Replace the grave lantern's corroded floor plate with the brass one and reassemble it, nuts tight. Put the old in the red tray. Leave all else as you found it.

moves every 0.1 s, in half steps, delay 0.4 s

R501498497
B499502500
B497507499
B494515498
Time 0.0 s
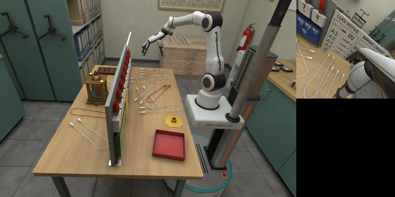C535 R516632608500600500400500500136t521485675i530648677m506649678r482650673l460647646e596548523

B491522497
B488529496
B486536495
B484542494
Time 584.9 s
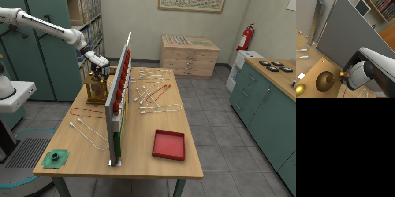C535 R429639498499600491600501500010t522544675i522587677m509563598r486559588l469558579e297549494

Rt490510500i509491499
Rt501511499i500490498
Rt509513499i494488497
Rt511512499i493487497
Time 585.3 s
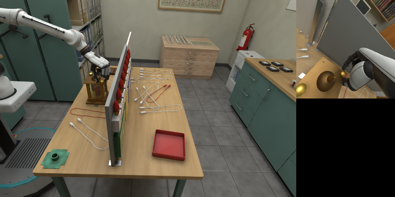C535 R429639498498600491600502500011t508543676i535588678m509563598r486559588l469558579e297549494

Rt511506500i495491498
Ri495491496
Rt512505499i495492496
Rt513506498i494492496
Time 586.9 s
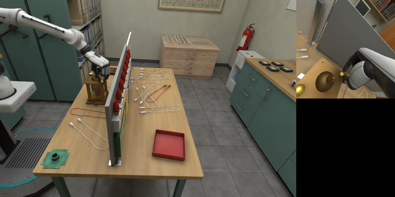C535 R429638498499600491600501500004t516549674i526584676m509563598r486559589l469558579e297549494

Rt499500500i501500500
Rt500500501i499500501m500500503r500499502l500499501
Rt501500501i498501500m500498506r500500503l500499502
Ri497501500m499499507r500500503l500500502
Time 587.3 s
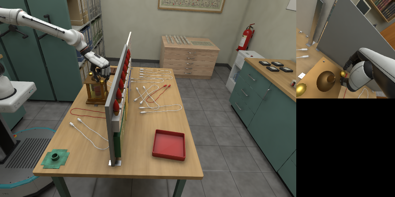C535 R429639498498600491600502500016t520540675i524592677m509563598r486559589l469558579e297549494

R499494498t501498501i498503500r500500503l500500502
R499484498r500499502
R497470499l501499501
R497456499r500499501l501499501
R497452499
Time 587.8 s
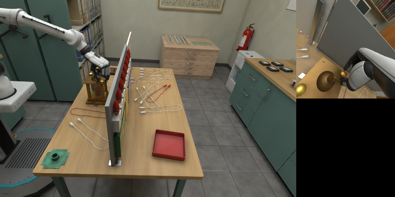C535 R429639498498600491600502500016t521540676i522593678m509561604r486559591l469558581e297549494

R499462498l501499501
R499476498
Rl501499501
R497496499
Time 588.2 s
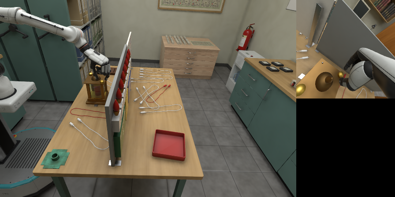C535 R429634498499600491600501500019t521538677i522595678m509562606r486558593l469557583e295549494

Ri501500500
hold
Rt501499500i500502500
Rt500489502i501514503m499502510
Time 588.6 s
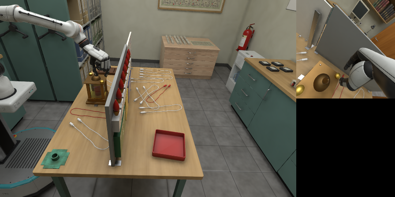C535 R429628498499600491600501500019t521538677i522595678m509562606r486557594l470556584e295548494

Rt500470503i504530503m498515544
Rt500457500i509543500m497555567
Rt501460496i505536496m499574555
Rt501474495i507523495m502567526
Rm503537504
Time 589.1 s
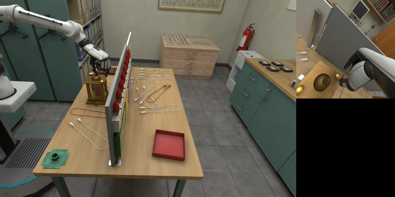C535 R429628498498600491600502500030t521532678i523604680m508562612r486557594l470555584e295548494

Rt500496499m502516500
hold
hold
R493504481t500508501i501500499m500496500
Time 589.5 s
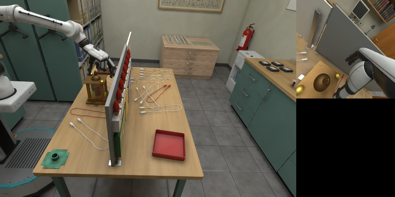C535 R429628498498600491600502500133t522486676i531643679m507639678r486557594l470555584e295548494

R487510459502502499500t500514501i501495499m500490500
R476518430t500515501i500493499m500488500
R470524408503504498500t500513500m500488500
R465528397503504498500t500513500i500493499m500488500
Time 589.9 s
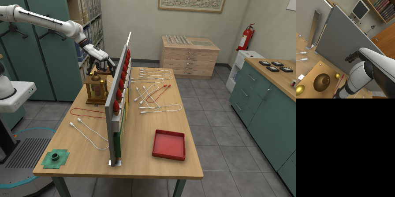C535 R429628498498600491600502500136t521485675i533643679m509649678r486557594l470555584e295548494

R466528394503504498500t500514500i500489500m500488500
R466528394503504498500t500514500i500488500m500488500
R465526397502504499500t500512500i500488500m500488500
R465528397502504499500t500510500i500488500m500488500
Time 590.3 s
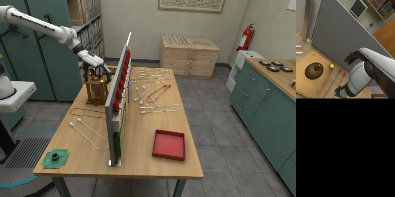C535 R424633482499600493600500498110t522503677i533635678m508634678r486557594l470555584e291547490

R466530399502504499500t500509500i500488500m501488500
R466532399502504499500t500508500i500488500m501488500
R466532399501504497500t500508500i500488500m500488500
R467534400501504497500t500508500i500489500m500490500
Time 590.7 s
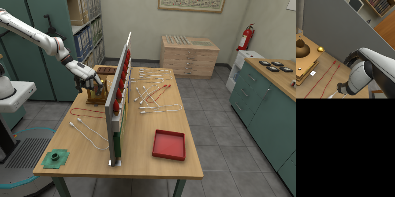C535 R417639459501600495600499495078t522520677i533620678m508619678r486557594l470555584e288546485

R466538402502504499500t500501500i500499500m500499500r500500499
R466540402502504499500i500499500m500499500r499500500
R467540403501504497500t500502500i500497500m500498500r499500500
R468540405501504497500t500504499r500500499
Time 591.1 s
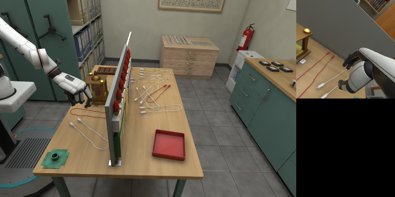C535 R410647437503600497600497493053t522530677i533604678m509603678r486557594l470555584e288547478

R468540405502504499500t500502500i500498500m500498500r501500500
R468542405502504499500t500502500i500499500m500499500
R468542402501504497500t500505499i500497499m500497499r500500498l500500498
R468542405501504497500t499500500i500499500m500499500r499500500l500500501
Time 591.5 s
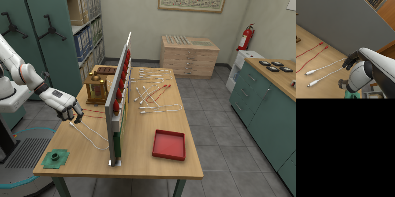C535 R403656415504600499599496490047t522532677i533600678m509600678r485557594l470555584e291550470

R468538409501504497500t499499500i500501500m500501500l500500501
R476530430501504497500r500500501
R483520454
R492508479
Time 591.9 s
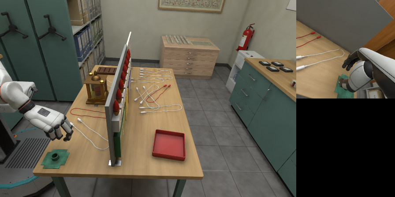C535 R397665393505600501599495488040t522536676i533597678m509597677r486557593l470555583e294555458

hold
hold
hold
hold
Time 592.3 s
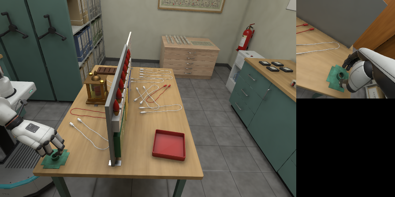C535 R392672379506600502599494486044t521534676i533599678m509599678r486557594l470555585e295562448

hold
R498496504
R499496505
hold
hold
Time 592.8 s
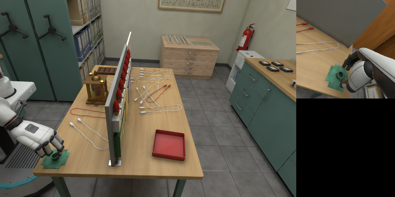C535 R392672379506600502599494486044t521534676i533599678m509599678r486557594l470555585e295562448

hold
R504502502
R507508503
R504520502
R498528501
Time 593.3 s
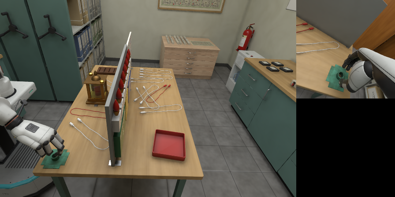C535 R392671380506600502599494486044t521534676i533599678m509599678r486557594l470555585e295562448

R497526502
R498516501
hold
hold
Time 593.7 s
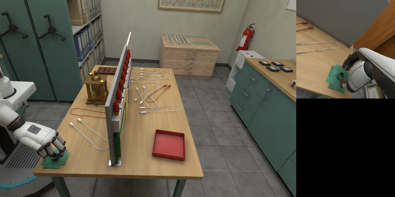C535 R393675380506600502599494486044t521534676i533599678m509599678r486557594l470555585e297563447

hold
hold
hold
R498500501
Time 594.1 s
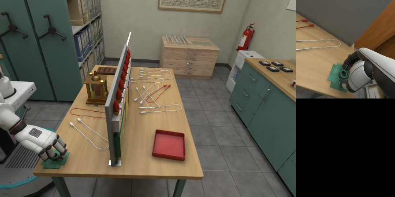C535 R393678380506600502599494486044t521534676i533599678m509599678r486557594l470555585e298564446

R498504501
R497506502
R497506502
R498506501
R499508503
R499508503
R498506501
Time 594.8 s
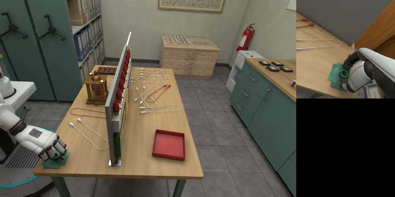C535 R393679380506600502599494486044t521534676i533599678m509599678r486557594l470555585e298565446

R498498501
Rt500500501
hold
hold
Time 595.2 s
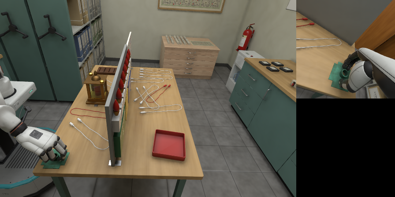C535 R393681380506600502599494486044t521534676i533599678m509599678r486557594l470555585e298565445

hold
hold
hold
hold
hold
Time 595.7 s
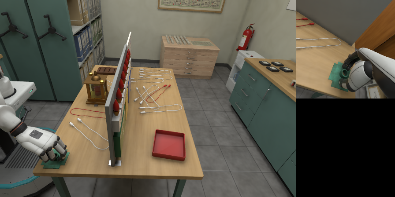C535 R393681380506600502599494486043t521534677i533599678m509599678r486557594l470555585e298565445

Rt500504499i500498500m500498500
Rt500509500i500492500m500492500
Rt500513500i500488500m500488500
Rt500511500i500488500m500488500
R499500503t500503498i500499499m500499499
Rt501512496i499497498m499496497r500501497l501501497
Rt502521492i498493496m499492495r500500496l501501496
Rt503523493i498491497m499490496r500500496
Rt502523493i499489497m500489496r500500496l501501496
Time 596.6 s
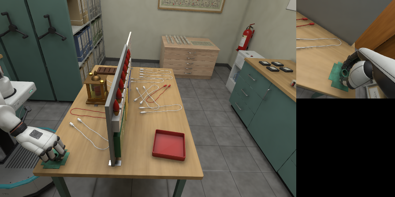C535 R393681380506600502599494486026t521543678i534590679m509591679r486557594l470555585e298565445

Rr500500496
Rr500501496l501501497
Rr500501496l500501497
hold
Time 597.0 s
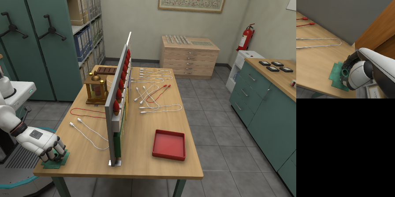C535 R393681380506600502599494486024t521545676i533590677m508591677r486557590l470556581e298565445

R498494501r500501496l500501497
R498478501
R493458504t502522493r499501497l500501497
R474432518
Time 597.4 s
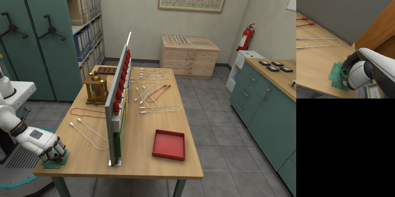C535 R393681380506600502599494486024t521545676i534589677m509591677r486558585l470558577e298565445

R454418535r499502498
R443410544
R438414548
R436418549
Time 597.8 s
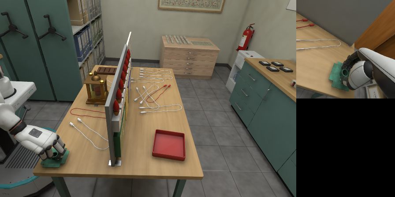C535 R393677380506600501599494486024t521545676i534589677m509591677r486559582l470559574e297564446

R435418547
R435418547
R436418549
R438418548
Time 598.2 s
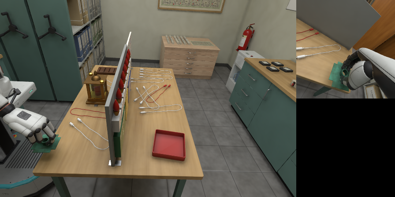C535 R382660389507600501599493486024t521545676i534589677m509591677r486560580l469559573e285551459

R438418548
R438418548
R437420546
R437418546
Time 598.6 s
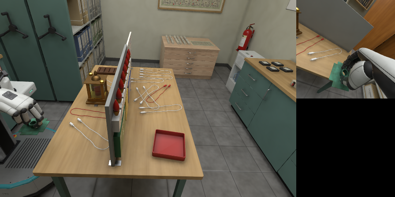C535 R368643399508600500599492486024t521545676i534589677m509591677r486560580l469559573e271543475

R440422544
R453438534504500502500
R468460524
R484480512
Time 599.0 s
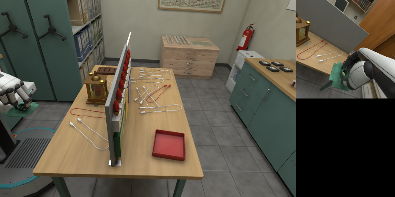C535 R354625409508600500599492486024t521545676i534589677m509591677r486560580l469559573e259540491

hold
Rt503521494i497489497r500501499
hold
hold
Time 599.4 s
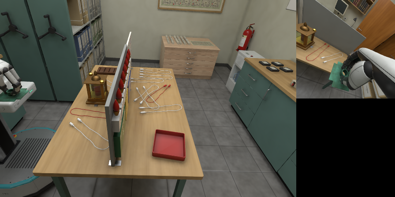C535 R344612417508600501599492485024t521545676i534589677m509591677r486560580l469559573e251541503

hold
hold
R500498500
hold
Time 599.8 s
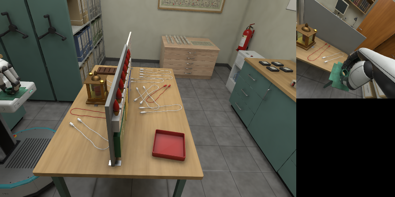C535 R343612417507600502599494485024t521545676i533589678m509590677r486561580l469559572e251541503

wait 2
B500498501
B500492504
B500482508
R500498496 B501473512
B502464516
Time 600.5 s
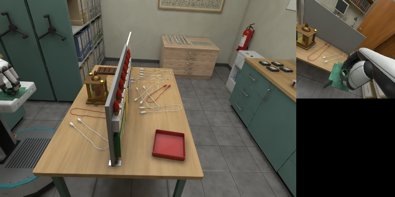C535 R343612417507600502599494486024t521544676i533589678m509590677r486561579l469559572e251541503

B502457519
B502450522
B502444525
B503438528
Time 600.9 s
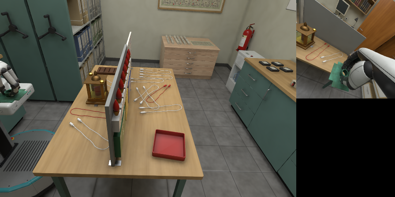C535 R346612411507600502599494488024t521544676i533589678m509590677r486561579l469559572e251541496

B503435529
B503434530
B503433530
B503431531
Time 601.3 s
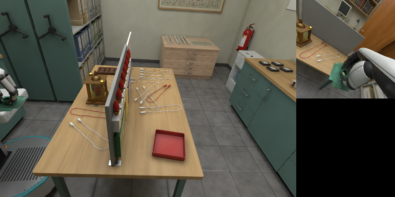C535 R353612396506600502600494495024t521544676i533589678m509590677r486561579l469559572e253541475

B503432530
B503436529
B503440528
B503445525
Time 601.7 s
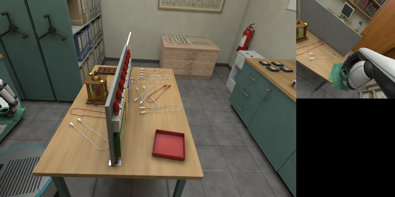C535 R364612377506600503600494505024t521544676i533589678m509590677r486561579l469559572e257541447

B502451522
B502457519
B501466515
B501474512
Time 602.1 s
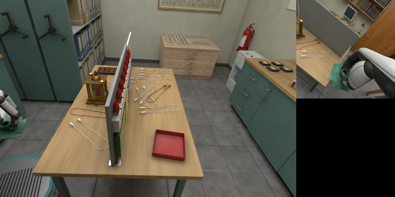C535 R375612360506600504599494513024t521544676i533589678m509590677r486561579l469559572e263541420

B500483508
B500492504
B499495503
B498489505
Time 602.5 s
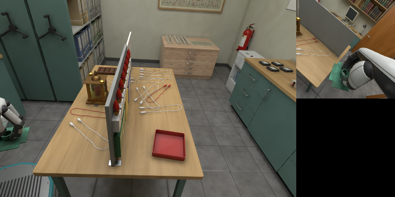C535 R384612350505600504598494519024t521544676i533589678m509590677r486561579l469559572e269541402

B497479510
B495470516
B493461520
B492453524
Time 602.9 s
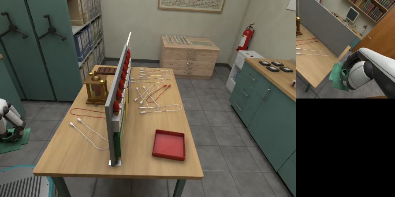C535 R385612348506600504598494520024t521544676i533589678m509590677r486561579l469559572e270541398

B492447528
B491441531
B491438532
B490435534
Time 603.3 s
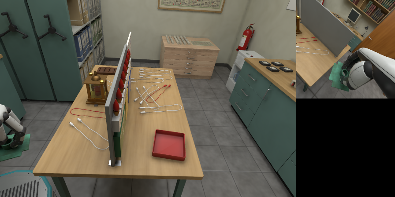C535 R390612340505600504597494525024t521544676i533589678m509590677r486561579l469559572e272541385

B490434535
B490433536
B491435534
B491437533
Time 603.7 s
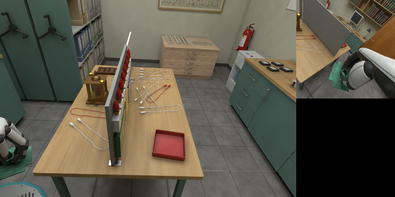C535 R400612326505600505594494534024t521544676i533589678m509590677r486561579l469559572e278541361

B491441531
B491446528
B492454524
B494462520
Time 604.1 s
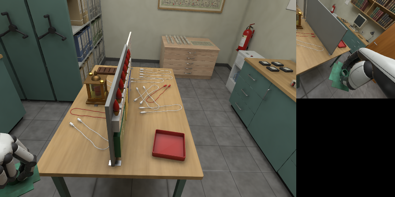C535 R412612312504600505590494544024t521544676i533589678m509590677r486561579l469559572e287541334

B495471516
B497479511
B498488506
hold
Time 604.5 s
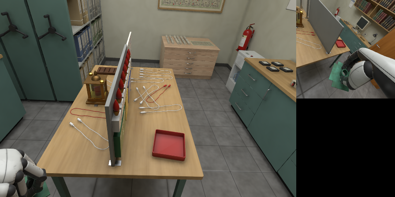C535 R423612302504600506586494551024t521544676i533589678m509590677r486561579l469559572e297541312

hold
hold
hold
hold
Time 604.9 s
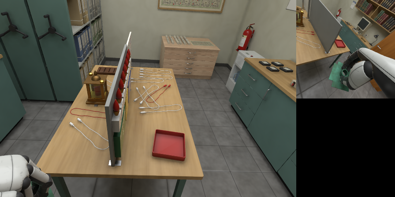C535 R427612299504600506584494554024t521544676i533589678m509590677r486561579l469559572e301541304

B501495503
B503486509
B506476516
B509466522
B511457528
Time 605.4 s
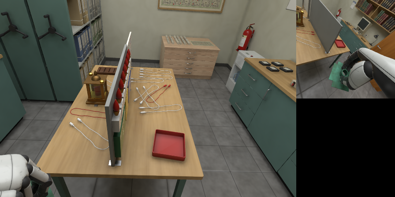C535 R427612299504600506584494554024t521544676i533589678m509590677r486561579l469559572e301541304

B513450533
B515444538
B516440540
B517437542
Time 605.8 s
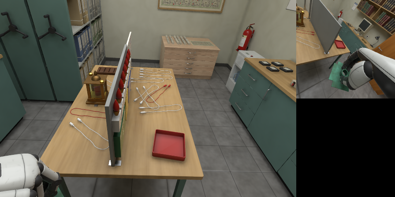C535 R434612299504600506582493557024t521544676i533589678m509590677r486561579l469559572e309541298

B518435543
B518437543
B517440541
B515444538
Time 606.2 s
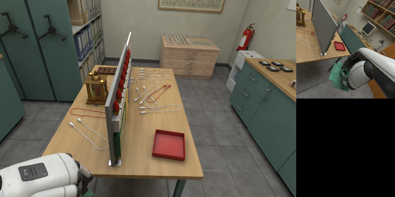C535 R453612300503600506575494566024t521544676i533589678m509590677r486561579l469559572e329541286

B513448534
Rt502521494 B511456529
B509465524
B507474518
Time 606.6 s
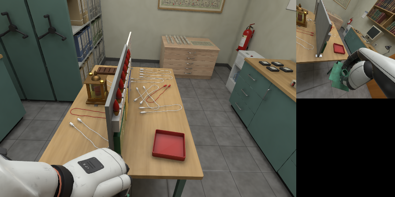C535 R476612305502600506566494575024t521544676i533589678m509590677r486561579l469559572e354541274

B504484511
B502493505
B502494503
B505487506
